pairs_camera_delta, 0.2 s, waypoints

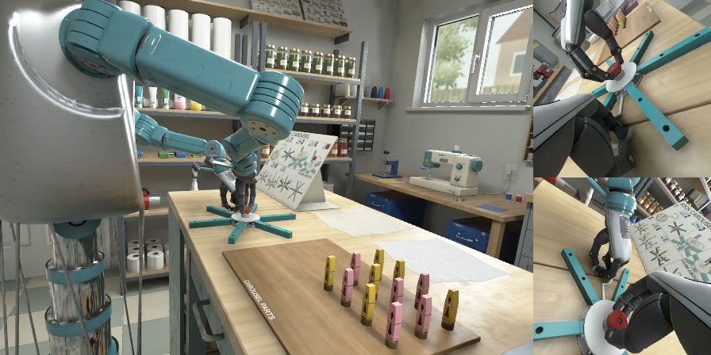R -65 90 942, -6 98 18, 27 -16 95, 25, tips 15 27 124, 24 67 125, 6 68 125. L -120 117 1071, -5 98 18, -79 -15 60, 0, tips 18 -36 106, 19 -53 108, 7 -45 64. Base. Camera 316, 5 -98 -19

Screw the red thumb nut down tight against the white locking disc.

R: position x=+2 y=+0 z=+2 rotation rx=-2.2 ry=+49.7 rz=+9.2 grip=-15 thumb thumb_x=+1 thumb_y=+8 thumb_z=-2 index index_x=+0 index_y=-4 index_z=-1 middle middle_x=+0 middle_y=-5 middle_z=-1 | L: position x=+0 y=+1 z=+1 rotation rx=+0.0 ry=+0.1 rz=-0.5 thumb thumb_x=+1 thumb_y=-4 thumb_z=-2 index index_x=+1 index_y=+5 index_z=-3 middle middle_x=+0 middle_y=+0 middle_z=-1 | base forward=+0 left=+0 turn_left=+0.0
